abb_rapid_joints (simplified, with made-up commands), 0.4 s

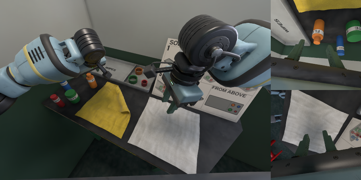R joints 118 35 -68 124 -81 105 -9, 396 -117 147, -1 6 -100, 99 15 0, 36. L joints 113 30 -73 100 47 -113 98, 605 206 127, 44 39 -81, -66 75 0, 59. Torso joints 334. Base. Camera 216 -2 431, 66 -2 -75, -3 -100 0
T_ROB_R: MoveAbsJ [117.7,34.9,-68.0,123.6,-81.3,104.8,-9.3], v10, fine, tool0;
T_ROB_R: g_MoveTo 35.9;
T_ROB_L: MoveAbsJ [112.8,29.8,-72.8,100.4,47.3,-112.8,97.8], v10, fine, tool0;
T_ROB_L: g_MoveTo 58.9;
Set_torso [333.7];
Set_base [0.0,0.0,0.0];

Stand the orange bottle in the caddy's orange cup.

T_ROB_R: MoveAbsJ [117.5,34.9,-68.1,123.6,-81.4,104.7,-9.3], v10, fine, tool0;
T_ROB_L: MoveAbsJ [114.2,31.4,-77.8,99.4,48.7,-108.0,99.1], v50, fine, tool0;
Set_torso [334.6];
